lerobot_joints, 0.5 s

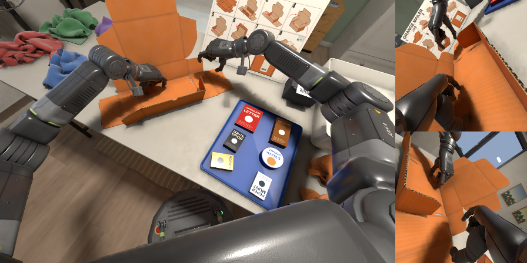R joints 77 49 -66 82 97 -39 -45, 654 -198 844, 40 15 -91, 44 83 33, 45, tips 15 6 121, 15 88 122, 6 44 74, -10 40 66, -21 39 60. L joints 73 26 -63 85 64 -61 -17, 608 44 793, 20 6 -98, -44 90 -4, 40, tips 10 -10 119, 15 -87 122, 6 -44 75, -10 -40 66, -22 -39 60. Torso joints 182. Base. Camera 141 -18 1245, 46 -14 -88, -22 -97 4
{"right_j1.pos": 77.1, "right_j2.pos": 48.7, "right_j3.pos": -66.5, "right_j4.pos": 82.5, "right_j5.pos": 97.5, "right_j6.pos": -39.0, "right_j7.pos": -44.8, "right_grip.pos": 47, "right_thumb_x.pos": 15.0, "right_thumb_y.pos": 5.9, "right_thumb_z.pos": 120.7, "right_index_x.pos": 15.1, "right_index_y.pos": 87.7, "right_index_z.pos": 122.0, "right_middle_x.pos": 5.9, "right_middle_y.pos": 43.9, "right_middle_z.pos": 74.4, "right_ring_x.pos": -10.0, "right_ring_y.pos": 40.0, "right_ring_z.pos": 66.0, "right_little_x.pos": -21.5, "right_little_y.pos": 39.2, "right_little_z.pos": 59.6, "left_j1.pos": 73.5, "left_j2.pos": 26.2, "left_j3.pos": -62.8, "left_j4.pos": 85.0, "left_j5.pos": 63.7, "left_j6.pos": -61.2, "left_j7.pos": -16.6, "left_grip.pos": 42, "left_thumb_x.pos": 10.0, "left_thumb_y.pos": -10.4, "left_thumb_z.pos": 118.6, "left_index_x.pos": 14.8, "left_index_y.pos": -87.3, "left_index_z.pos": 122.0, "left_middle_x.pos": 5.9, "left_middle_y.pos": -43.7, "left_middle_z.pos": 74.6, "left_ring_x.pos": -10.1, "left_ring_y.pos": -40.3, "left_ring_z.pos": 66.1, "left_little_x.pos": -21.7, "left_little_y.pos": -38.6, "left_little_z.pos": 59.9, "t1.pos": 181.9, "forward.pos": 0.0, "left.pos": 0.0, "turn_left.pos": 0.0}

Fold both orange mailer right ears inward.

{"right_j1.pos": 70.2, "right_j2.pos": 46.7, "right_j3.pos": -62.1, "right_j4.pos": 78.1, "right_j5.pos": 102.9, "right_j6.pos": -29.4, "right_j7.pos": -60.7, "right_grip.pos": 46, "right_thumb_x.pos": 15.1, "right_thumb_y.pos": 5.9, "right_thumb_z.pos": 120.7, "right_index_x.pos": 15.1, "right_index_y.pos": 87.7, "right_index_z.pos": 122.1, "right_middle_x.pos": 5.9, "right_middle_y.pos": 44.0, "right_middle_z.pos": 74.8, "right_ring_x.pos": -10.0, "right_ring_y.pos": 40.1, "right_ring_z.pos": 66.6, "right_little_x.pos": -21.5, "right_little_y.pos": 39.2, "right_little_z.pos": 60.1, "left_j1.pos": 73.3, "left_j2.pos": 25.5, "left_j3.pos": -63.7, "left_j4.pos": 83.8, "left_j5.pos": 63.4, "left_j6.pos": -61.9, "left_j7.pos": -16.7, "left_grip.pos": 47, "left_thumb_x.pos": 11.5, "left_thumb_y.pos": -9.8, "left_thumb_z.pos": 118.6, "left_index_x.pos": 16.1, "left_index_y.pos": -93.7, "left_index_z.pos": 122.8, "left_middle_x.pos": 5.9, "left_middle_y.pos": -43.6, "left_middle_z.pos": 74.9, "left_ring_x.pos": -10.2, "left_ring_y.pos": -40.4, "left_ring_z.pos": 66.2, "left_little_x.pos": -21.5, "left_little_y.pos": -38.6, "left_little_z.pos": 60.0, "t1.pos": 181.1, "forward.pos": 0.1, "left.pos": 0.1, "turn_left.pos": 0.0}
